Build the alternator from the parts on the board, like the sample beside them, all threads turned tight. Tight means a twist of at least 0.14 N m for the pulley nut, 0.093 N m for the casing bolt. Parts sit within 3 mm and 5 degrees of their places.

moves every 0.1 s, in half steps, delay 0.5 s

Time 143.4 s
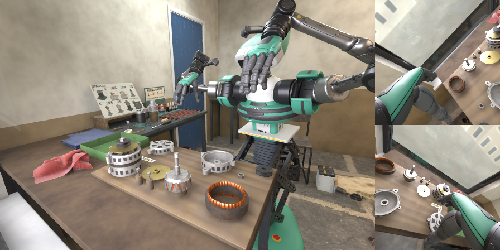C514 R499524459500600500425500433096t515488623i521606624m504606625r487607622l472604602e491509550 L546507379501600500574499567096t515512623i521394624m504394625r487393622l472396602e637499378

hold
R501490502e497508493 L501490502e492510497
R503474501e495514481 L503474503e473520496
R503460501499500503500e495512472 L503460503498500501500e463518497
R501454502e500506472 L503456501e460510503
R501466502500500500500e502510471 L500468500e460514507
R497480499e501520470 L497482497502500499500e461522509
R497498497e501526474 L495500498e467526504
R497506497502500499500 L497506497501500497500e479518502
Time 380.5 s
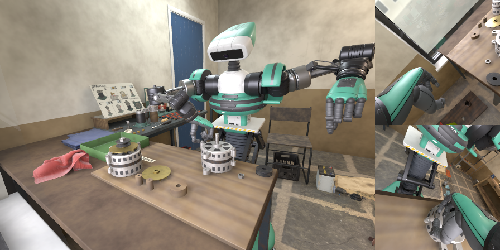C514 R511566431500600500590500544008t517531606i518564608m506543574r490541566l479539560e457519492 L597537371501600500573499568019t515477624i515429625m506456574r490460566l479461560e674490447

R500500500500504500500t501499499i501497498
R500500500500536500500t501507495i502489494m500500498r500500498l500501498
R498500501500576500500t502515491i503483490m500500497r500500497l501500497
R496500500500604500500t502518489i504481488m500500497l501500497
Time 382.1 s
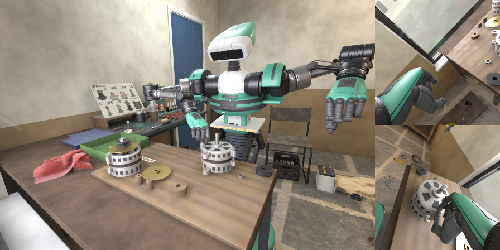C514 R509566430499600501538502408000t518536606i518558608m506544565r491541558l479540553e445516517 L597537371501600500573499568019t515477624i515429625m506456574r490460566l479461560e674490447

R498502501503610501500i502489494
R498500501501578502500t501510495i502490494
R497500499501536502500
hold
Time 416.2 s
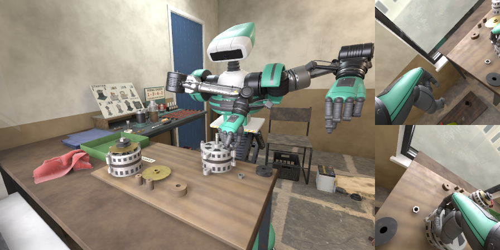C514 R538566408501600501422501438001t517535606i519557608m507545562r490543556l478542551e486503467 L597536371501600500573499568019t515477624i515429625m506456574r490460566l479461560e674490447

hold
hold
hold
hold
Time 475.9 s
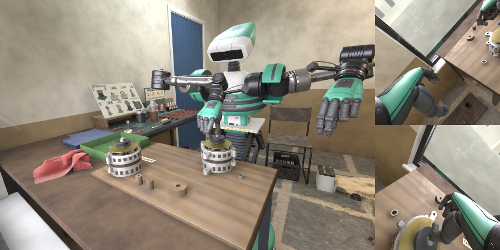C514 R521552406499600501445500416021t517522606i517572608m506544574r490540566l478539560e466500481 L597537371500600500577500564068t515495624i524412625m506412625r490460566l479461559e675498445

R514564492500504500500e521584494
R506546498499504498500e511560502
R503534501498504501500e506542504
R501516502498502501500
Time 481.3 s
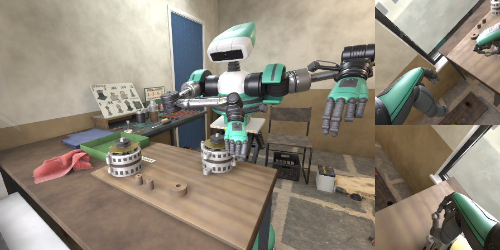C514 R541569396499600499484499401009t518530607i518562608m506545563r490543556l478542551e477525473 L598537371500600500574500567068t515495624i524412625m506412625r490460566l479461559e675498446

R493442509500460500500
R492444512500460500500
R489444515500460500500
R488446518500460500500
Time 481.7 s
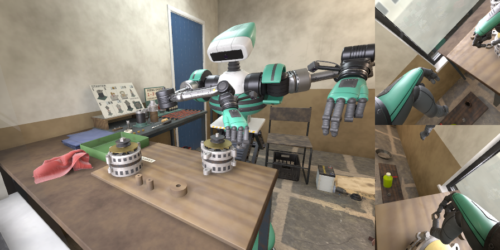C514 R540557397499600499513499401009t518530607i518562608m506545563r490543556l478542551e471521476 L598537371500600500574500567068t515495624i524412625m506412625r490460566l479461559e675498445

R486448518500458500500
R483450522500458500500t499509495m500500499e488484509
R482452524500460500500
R480452527500460500500
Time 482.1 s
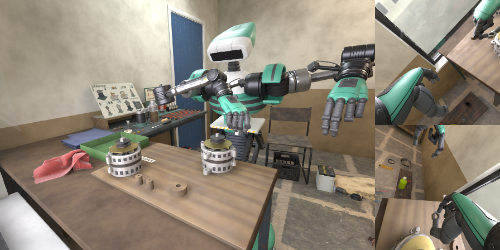C514 R539546399499600499541499409009t518530607i518562608m506545563r490543556l478542551e468517478 L598537371500600500574500567068t515495624i524412625m506412625r490460566l479461559e675498445

R479454530500460500500
R479454530502458499500
R479456530503458501500
R478470532501458502500
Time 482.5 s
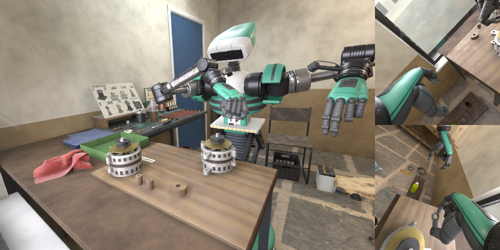C514 R536535403500600499566499425009t518530607i518562608m507545563r490543556l478542551e466515480 L598537371500600500574500567068t515495624i524412625m506412625r490460566l479461559e675498445

R475492535500460500500
R476518533500460500500
R483538524503460501500
R491550514503460501500
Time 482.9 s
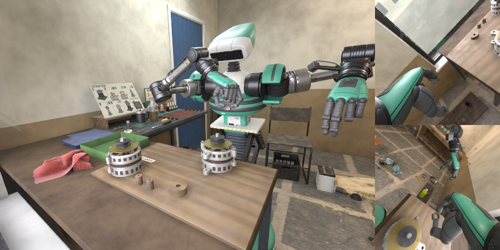C514 R532525409501600499585499447009t518530607i518562608m507545562r490543556l478542551e464513481 L598537371500600500574500567068t515495624i524412625m506412625r490460566l479461559e675498446

R495556509500460500500
R498558505500458500500
R497558503500458500500
R499556503501460502500e516514487
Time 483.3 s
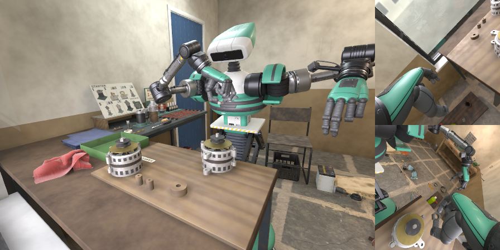C514 R527523416501600499597499474009t518530607i518562608m507545562r490543556l478542551e464515482 L598537371500600500574500567068t515495624i524412625m506412625r490460566l479461559e675498445

R499552503501460502500e513498489
R499544503500458500500e512488487
R500536500500458500500e514482486
R500528500500462500500e515480483
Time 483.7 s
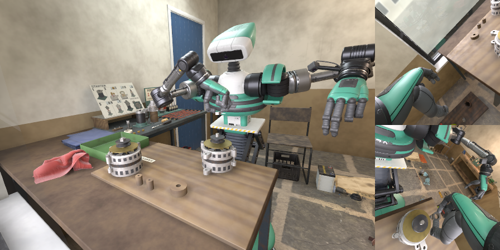C514 R526534418501600499600499503009t518530607i518562608m507545562r490543556l478542551e466521481 L598537371500600500574500567068t515495624i524412625m506412625r490460566l479461559e675498445

R500520500500468500500e516482485
R500512500500478500500e511486489
hold
hold
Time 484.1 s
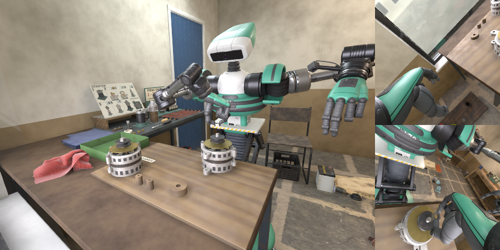C514 R526545419501600500595499532009t518530607i518562608m507545562r490543556l478542551e469522478 L598537371500600500574500567068t515495624i524412625m506412625r490460566l479461559e675498446

hold
hold
hold
hold
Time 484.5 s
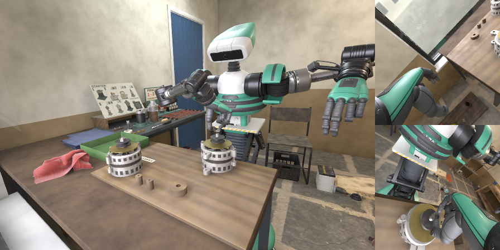C514 R526549419501600500585499553009t518530607i518562608m507545562r490543556l478542551e472518475 L598537371500600500574500567068t515495624i524412625m506412625r490460566l479461559e675498446

hold
R500502500501498502500
R498508501501498504500t499510494
R500510500502498506500
R501512502
R501510502501500502500
R498512501
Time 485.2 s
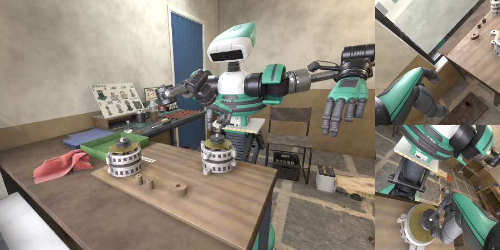C514 R526549419501600500584499554009t518530607i518562608m507545562r490543556l478542551e472518475 L598537371500600500574500567068t515495624i524412625m506412625r490460566l479461559e675498445

R498510501
R500508500
hold
hold
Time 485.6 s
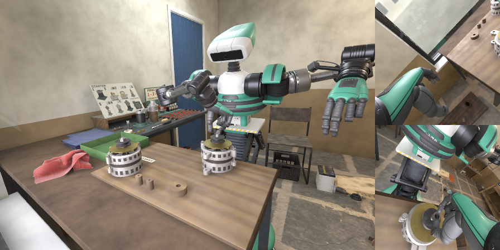C514 R526552419498600502584501555008t517530607i518562609m507545562r490543556l478542551e473518474 L598537371500600500574500567068t515495624i524412625m506412625r490460566l479461559e675498445

hold
R500504500500524500500t500505497i501494497
R499504498500566500500t500500501i500499500
R497502499500598500500t500499500i500500501
R496502501502610499500i500499500
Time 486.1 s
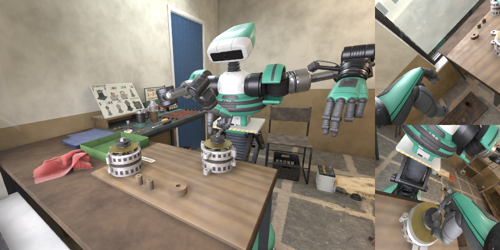C514 R525553419498600502584501555008t516530607i518562609m507545562r490543556l478542551e472519475 L598537371500600500574500567068t515495624i524412625m506412625r490460566l479461559e675498445

R496502501502612499500i500499500
R498500501500612500500
R499500503500612500500t501501500i500499499
R500500504499610498500
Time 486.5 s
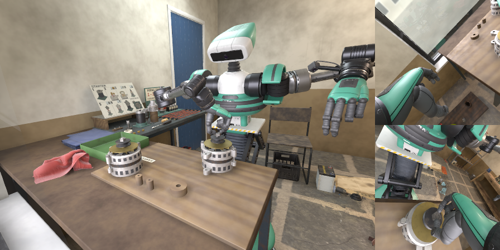C514 R525553419498600502596502528009t516530607i518563609m507545562r490543556l478542551e469520478 L598537371500600500574500567068t515495624i524412625m506412625r490460566l479461559e675498445

R500500504499610498500i500498499
R501500502500610500500t501501500
R501500502502610499500
R501502502500610500500i501497499
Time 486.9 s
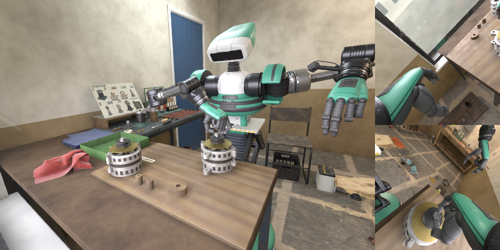C514 R525554419499600504588503452010t516529607i517563609m507545562r490543556l478542551e457522492 L598537371500600500574500567068t515495624i524412625m506412625r490460566l479461559e675498445

R499502503500612500500i501496499
R499502503501612502500t501502500
R499502503503612501500
R501502502503612501500
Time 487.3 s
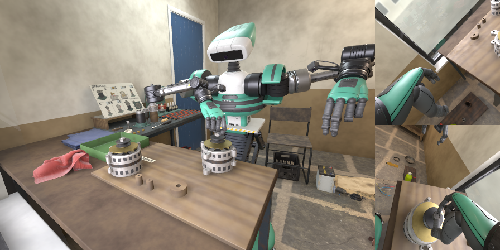C514 R524554419502600503529503404010t516529607i517564609m507545562r490543556l478542551e452517497 L598537371500600500574500567068t515495624i524412625m506412625r490460566l479461559e675498445

R501502502501588502500i500496499
R501500502501546502500i500496498
Rt500503499
hold
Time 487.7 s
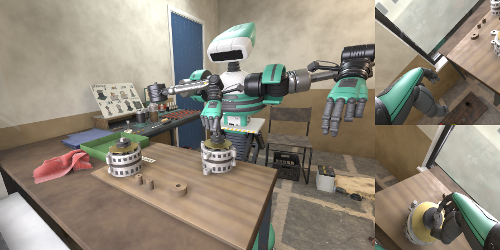C514 R524554419504600500453502412010t517529607i518564609m507545562r490543556l478542551e459515487 L598537371500600500574500567068t515495624i524412625m506412625r490460566l479461559e675498445

Rt500504499i500495498
Rt500498500i500501498e502492499
Rt500495501i499504497m500499505r500498504l500499504
Rt500494501i499505497m500499506r500499504l500499503
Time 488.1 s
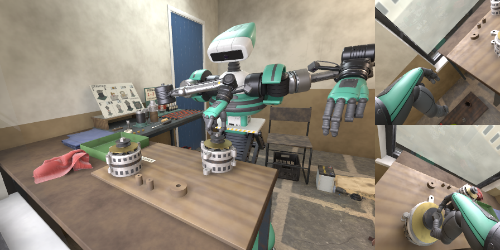C514 R524554419504600498416502445010t517529607i517563609m507545562r490543556l478542551e470517476 L598537371500600500574500567068t515495624i524412625m506412625r490460566l479461559e675498445

Rt500498499i499505500m500501507r500498507l501498506
R500500500m500500506r500499504l500499503
Ri500501501m500499505r500501503l500500503
Rr500500502l500500502
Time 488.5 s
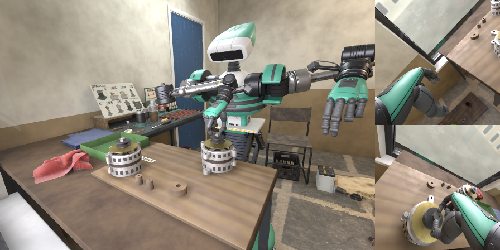C514 R524554419504600498416502445011t517528607i518564608m507545563r490543556l478542551e470517476 L598537371500600500574500567068t515495624i524412625m506412625r490460566l479461559e675498446

Rm500500502r500499503
R500500500500480500500l501500501e485476510
R500500500500440500500l501500501e453440540
R498500501500406500500
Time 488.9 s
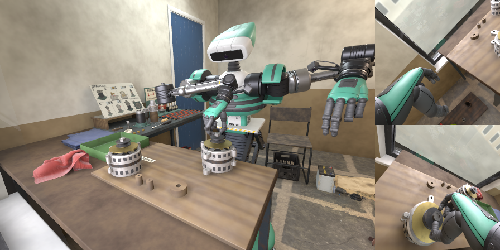C514 R524554419504600498416502445017t517524607i517569607m507544572r490541563l478539557e470516476 L598537371500600500574500567068t515495624i524412625m506412625r490460566l479461559e675498445

R499496503500392500500
R501500502499388498500
R502498499499388498500
R501498497497390499500
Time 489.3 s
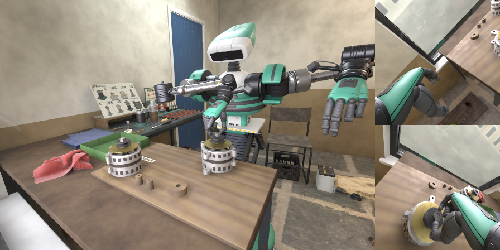C514 R525554419504600499422502437017t517525606i517569607m507543574r490540566l478540559e469515477 L598537371500600500574500567068t515495624i524412625m506412625r490460566l479461559e675498445

R501498497497392499500
R501498497497394497500
R499498498499394496500
R500498496499394498500
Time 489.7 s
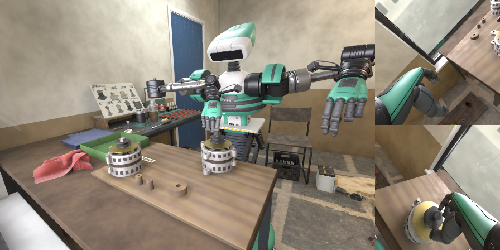C514 R524554419503600503486503401017t517525606i517569607m507544574r490540566l479539559e457510490 L598537371500600500574500567068t515495624i524412625m506412625r490460566l479461559e675498446

R501500497499392498500
R502500499499390498500e540516443
R502500499497390499500
R502498499498390501500
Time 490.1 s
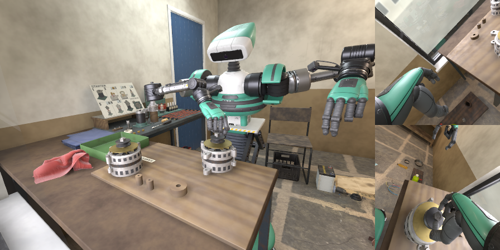C514 R525554419500600504559503419017t517525606i517569607m507544574r490540566l479539559e452515498 L598537371500600500574500567068t515495624i524412625m506412625r490460566l479461559e675498446

R503500501498388501500e567484429
R503500501500402500500
R500500500500442500500
hold
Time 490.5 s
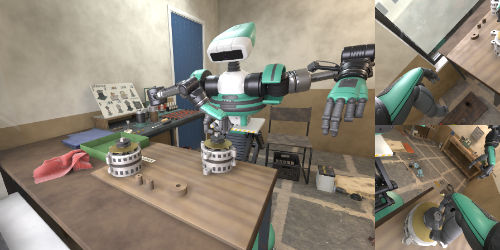C514 R525554419499600504598502483017t517525606i517569607m507544574r490540566l479539559e458520490 L598537371500600500574500567068t515495624i524412625m506412625r490460566l479461559e675498445

R498500501499496503500
hold
hold
R500498500499502498500t501504500i500496500
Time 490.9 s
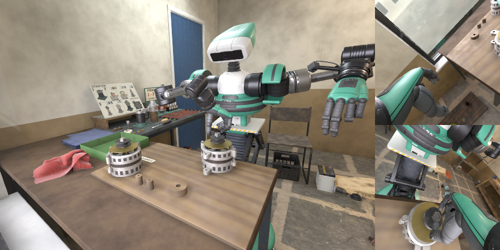C514 R525554419497600502586501552017t517525606i517569607m507544574r490540566l479539559e470518476 L598537370500600500574500567068t515495624i524412625m506412625r490460566l479461559e675498445

R500498500498502494500t501505500i500495500
R501498502496502495500
R501498502497502497500i500496500
Rt500498500i500499500
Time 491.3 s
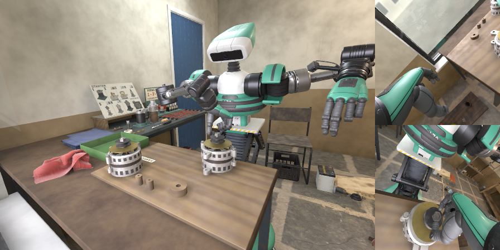C514 R525554419496600502583502555017t517525606i517569607m507544574r490540566l479539559e472518474 L598537371500600500574500567068t515495624i524412625m506412625r490460566l479461559e675498445

Rt500501498i501497498m500500499r500500499l500500499
R500500500500512500500t500504498i501495498m500500497r500500498l500500498
R498500501500552500500t500505498i501495498r500500497l500500498
R498500501500590500500t501506498i501494498m500500497l500500498
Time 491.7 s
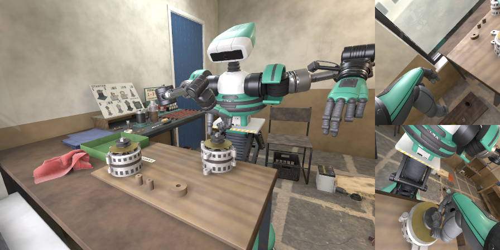C514 R525554419499600500584501554010t517529607i518565608m507544574r490540566l479539559e471518475 L598537371500600500574500567068t515495624i524412625m506412625r490460566l479461559e675498445

R496500501502608499500i501492497r500501498
R498500501501610497500t500507497m500500498r500501498l500500498
R498500501500610500500i501491497m500500498
R499500503500610500500t500508496r500501498l501501499
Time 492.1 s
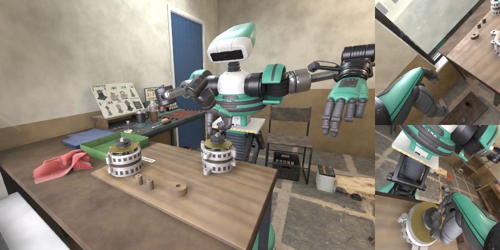C514 R526553419499600500588501548010t517529606i518564607m507544572r490540564l479539558e470519476 L598537370500600500574500567068t515495624i524412625m506412625r490460566l479461559e675498446

R500500504500610500500i502490496m500500498l501501499
R501500504499610498500t501509495i502490495
R501502504500610500500t501510496i502489495m500500498r500500498l500500499
R501502504502610499500t501511495i502488494m500501498l500500498
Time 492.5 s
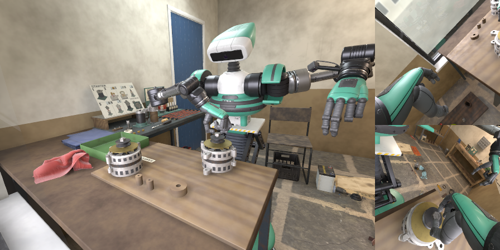C514 R525554419499600501597501475010t518529606i518564608m507544569r490541562l478540556e459521489 L598537371500600500574500567068t515495624i524412625m506412625r490460566l479461559e675498446

R501500504503610501500m500501498r500501498
R501502502501610502500t501512494i503487494m500501498r499501498l500501498
R501502502501610502500m500500498
R501502502501612502500t501511494i502488494r500501498
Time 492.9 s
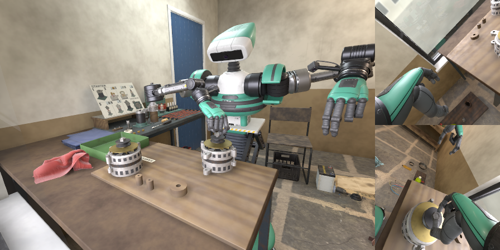C514 R524553419500600501551501414009t518529607i518564608m507544567r490542560l479541554e452516498 L598537371500600500574500567068t515495624i524412625m506412625r490460566l479461559e675498445

R501502502503612501500m500500499
R501502502501600502500t500511495l500500499
R501500502501560502500t500510495i502489495
Rm500500499
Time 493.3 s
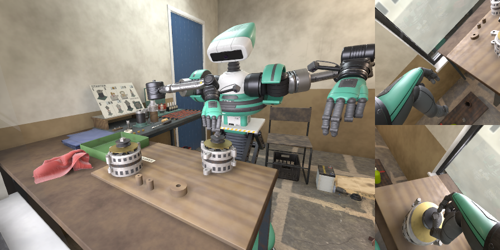C514 R524553419501600501476501403010t518529607i519564608m507545565r490542558l478541552e456512491 L598537371500600500574500567068t515495624i524412625m506412625r490460566l479461559e675498445

hold
hold
Rt500507497i501493497e500490500
Rt500502499i500498499
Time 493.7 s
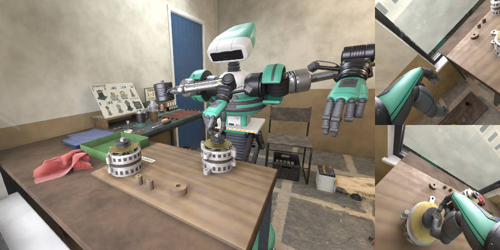C514 R524553419501600499418501442010t519529607i518563608m507545563r490543556l478541551e469514477 L598537371500600500574500567068t515495624i524412625m506412625r490460566l479461559e675498445

Rt500499500i500501500
Rt500498500i500502500
Rt500497500i500502500
Rt499496500i499505500m500499504r500499502l500499501
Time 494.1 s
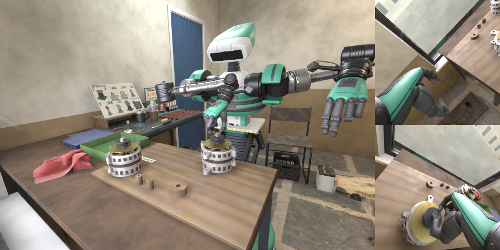C514 R524553420501600500416501445010t519529607i518563608m507545562r490543556l478541551e471514475 L598537371500600500574500567068t515495624i524412625m506412625r490460566l479461559e675498445

Rm500498507r500500504l501498505
Rt499499500m500498507r500499504l500499504
Rm500500506r500497504l500499503
Rm500501505r500497504l500500502
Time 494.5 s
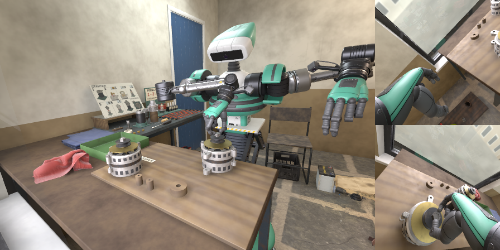C514 R524553420501600500416501445012t519528607i518565608m507545562r490543556l478541551e471513475 L598537371500600500574500567068t515495624i524412625m506412625r490460566l479461559e675498446

R500500500500490500500e495490504
R502500499500452500500r500500502l501500502e470450527
R500500500500414500500r500500502e441438558
R499498503500394500500l500500502e432478572
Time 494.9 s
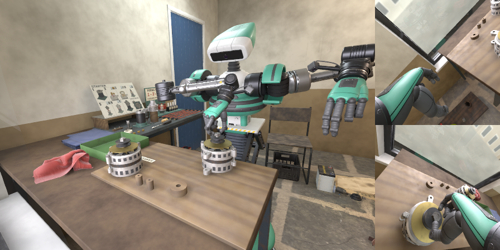C514 R524553420501600500416501445016t518524607i517569608m507542570r490542560l478540555e471513475 L598537371500600500574500567068t515495624i524412625m506412625r490460566l479461559e675498445

R499498503499388498500r500500502l500500502
R500498500497388499500r500501501
R499496498497390499500
R502498499497390499500
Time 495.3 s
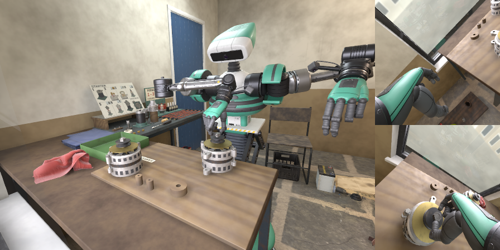C514 R525554419500600500430501429017t517525607i517569608m507544574r490540564l478539557e468509477 L598537370500600500574500567068t515495624i524412625m506412625r490460566l479461559e675498445

R501498497497392497500
R499498496497394497500
R499498496499394498500
R501498497499394498500
